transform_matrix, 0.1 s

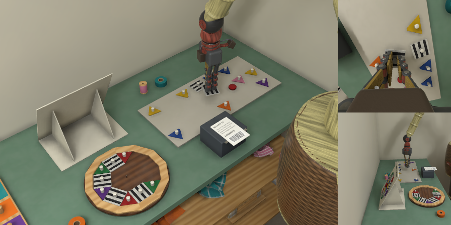R 576 -185 80, 1 0 -100, 83 -56 1, 11. Camera -23 866 1066, 44 -58 -68, -82 -57 -5
matrix: 0.562 0.827 0.005 0.576 0.827 -0.562 -0.003 -0.185 0.000 0.006 -1.000 0.080; gripper: 0.011

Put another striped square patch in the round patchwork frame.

matrix: 0.575 0.818 0.001 0.585 0.818 -0.575 0.002 -0.115 0.003 0.000 -1.000 0.082; gripper: 0.007
